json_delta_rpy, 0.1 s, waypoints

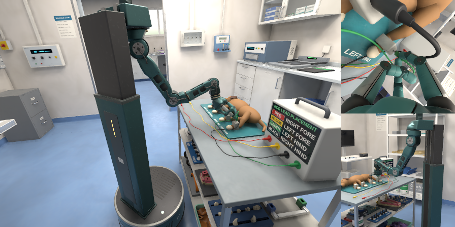R 341 -466 89, -9 -83 -55, -7 -54 84, 17, tips 0 29 104, 9 5 155, -9 5 154. Base. Camera -553 -673 518, 72 55 -42, 59 -81 -5

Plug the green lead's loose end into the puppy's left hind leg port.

{"arm": {"position": {"x": 0.0, "y": 0.0, "z": -5.5}, "rotation": {"roll": -0.1, "pitch": 0.2, "yaw": 0.0}, "grip": 0.10, "thumb": {"thumb_x": 0.0, "thumb_y": -0.1, "thumb_z": 0.1}, "index": {"index_x": -16.5, "index_y": -9.7, "index_z": -9.9}, "middle": {"middle_x": 16.7, "middle_y": -9.8, "middle_z": -10.8}}}
